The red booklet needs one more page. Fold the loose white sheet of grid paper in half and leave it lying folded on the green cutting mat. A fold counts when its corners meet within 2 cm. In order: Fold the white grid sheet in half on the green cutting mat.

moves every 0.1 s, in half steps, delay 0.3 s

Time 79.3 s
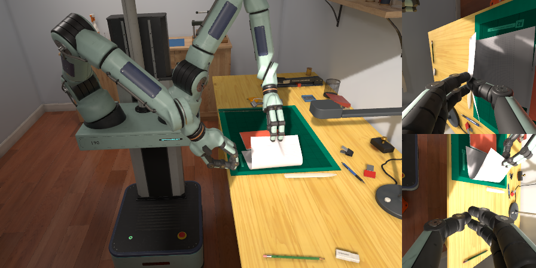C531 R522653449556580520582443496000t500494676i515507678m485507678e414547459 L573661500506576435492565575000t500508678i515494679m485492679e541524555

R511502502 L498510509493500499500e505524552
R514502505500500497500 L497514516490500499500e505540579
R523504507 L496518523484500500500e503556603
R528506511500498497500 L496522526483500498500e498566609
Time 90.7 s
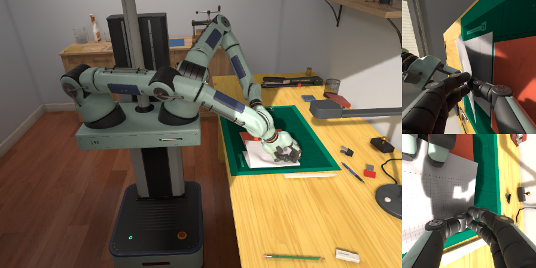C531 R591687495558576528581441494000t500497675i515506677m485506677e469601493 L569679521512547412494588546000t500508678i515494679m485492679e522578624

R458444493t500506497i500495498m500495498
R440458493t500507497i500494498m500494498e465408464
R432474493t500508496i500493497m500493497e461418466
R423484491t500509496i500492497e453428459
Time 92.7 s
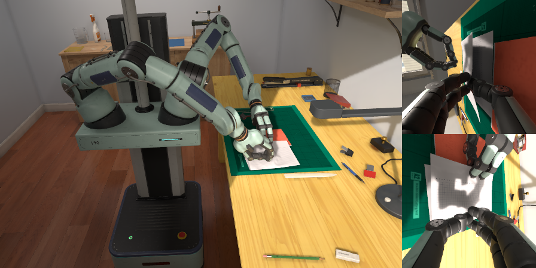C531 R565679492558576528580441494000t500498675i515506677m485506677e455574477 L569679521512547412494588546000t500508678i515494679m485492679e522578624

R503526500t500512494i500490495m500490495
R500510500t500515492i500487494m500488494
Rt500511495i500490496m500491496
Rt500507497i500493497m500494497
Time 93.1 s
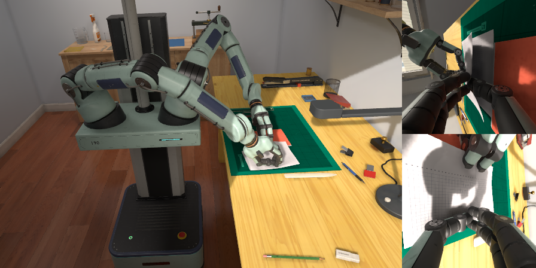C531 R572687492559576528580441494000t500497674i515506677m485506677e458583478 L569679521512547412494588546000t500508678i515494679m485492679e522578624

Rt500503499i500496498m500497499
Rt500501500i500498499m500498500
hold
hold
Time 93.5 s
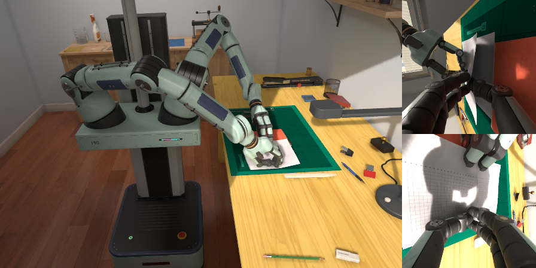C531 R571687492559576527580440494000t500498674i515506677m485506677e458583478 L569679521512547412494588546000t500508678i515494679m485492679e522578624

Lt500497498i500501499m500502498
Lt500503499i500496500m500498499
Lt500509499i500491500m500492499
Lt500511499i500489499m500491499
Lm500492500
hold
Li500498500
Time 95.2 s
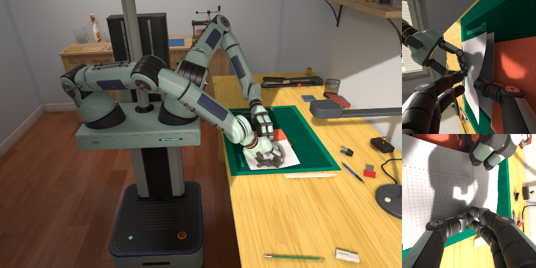C531 R572687492559576527580440494000t500498674i515508678m485507678e458583478 L568678522512547412494588546023t500524676i515478678m485479678e521578624

R499508486 L497476534507500501500t500505500i500495500m500495500e475456492
R498500487t500499500i500498499m500498499 L498462530514502502500t500503500i500497500m500497500
R495486490t500494501i500502499m500502499 L499448523520502504500t500505500i500495500m500495500
R491464495t500492502i500501500m500502500 L497438519524500503500t500502500i500497500m500497500
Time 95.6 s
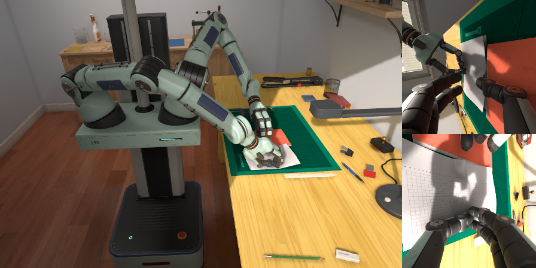C531 R572687491559576528580440494000t500498674i515508678m485508678e458584477 L568675529512549414494587549030t500527676i515474678m485474678e517571624

R489442498t500488502i500506501m500506501 L497436519526500504500t500505500i500495500m500495500
R476436497498500499500t500493502i500503501m500503501 L497436519526502504500t500502500i500498500m500497500e488378404
R457446497496500499500t500493501i500505501m500505501 L498436517524502503500t500505500i500495500m500495500e486386395
R436458497494500498500t500498500i500502500m500502500 L498444514521502503500t500502500i500498500m500498500
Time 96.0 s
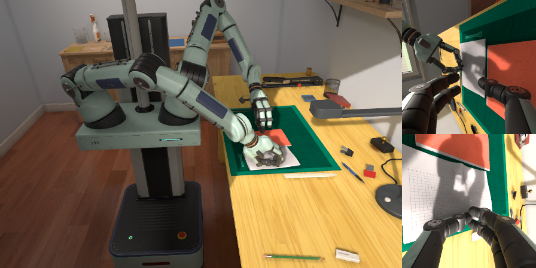C531 R570681490559576528580440494000t500491676i515509677m485509678e456578477 L567663534510564424492577563039t500532677i515470678m485470678e514547610

R419466498493500496500t500495500i500505500m500505500 L498458511517500502500t500505500i500495500m500495500
R410476496490500496500t500498500i500502500m500502500 L499476507510500501500t500502500i500498500m500498500
R408478496490500496500t500495500i500505500m500505500 L500490503t500505500i500495500m500495500
R405478497490500496500t500498500i500502500m500502500 Lt500502500i500498500m500498500
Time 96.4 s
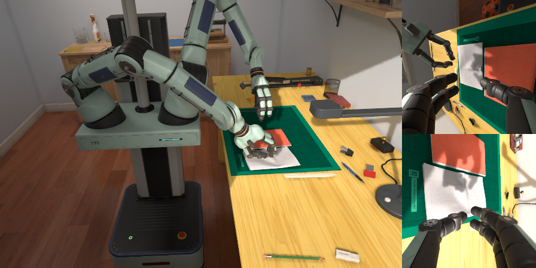C531 R558671489561576524579438496007t500485677i515514678m485514678e446563472 L567652538508576435491565575048t500536677i515466678m485466678e511526589

R406478495490500496500t500495500i500505500m500505500 Lt500505500i500495500m500495500
R408478496490500496500t500498500i500502500m500502500 Lt500502500i500498500m500498500
R409478498490500496500t500496500i500505500m500505500 Lt500505500i500495500m500495500
R420480497491500498500t500498500i500502500m500502500 Lt500506500i500494500m500494500
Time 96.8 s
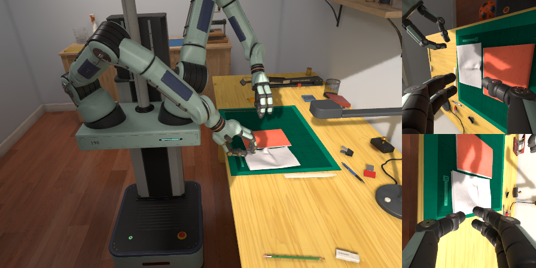C531 R538666487564575518576435501015t500480677i515518678m485517678e430552466 L567651538507577436491564576055t500540677i515462678m485462678e511525587

R439486497494500498500t500495500i500505500m500505500
R464492498496500499500t500493500i500507500m500507500
R484498500t500490500i500510500m500510500
Rt500490500i500511500m500511500
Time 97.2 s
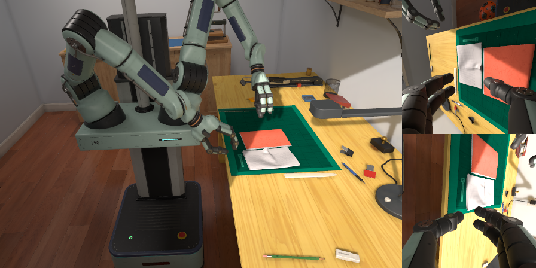C531 R521662486566574512574433505023t500477677i515522678m485521678e417544463 L567651538508577436491564576067t500546677i515456678m485456678e511525587

hold
hold
hold
hold
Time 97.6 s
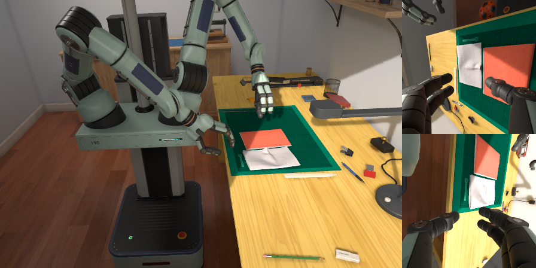C531 R519661486566574512574433505045t500465677i515533678m485533678e416543464 L567651538508577436491564576069t500547677i515455678m485455678e511525587

hold
hold
hold
hold
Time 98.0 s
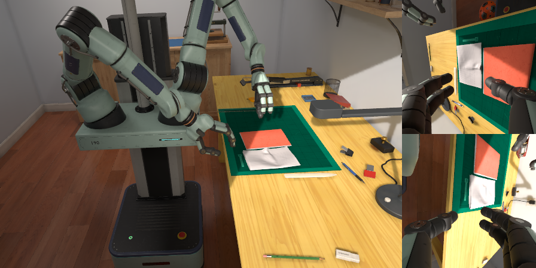C531 R519662486566574512574433505048t500464677i515535678m485534678e416543464 L567651538508577436491564576069t500547677i515455678m485455678e511525587

hold
hold
hold
hold
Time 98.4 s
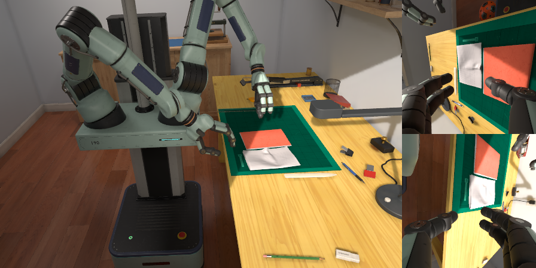C531 R519662486566574512574433505048t500464677i515535678m485534678e416543464 L567651538508577436491564576069t500547677i515455678m485455678e511525587

done
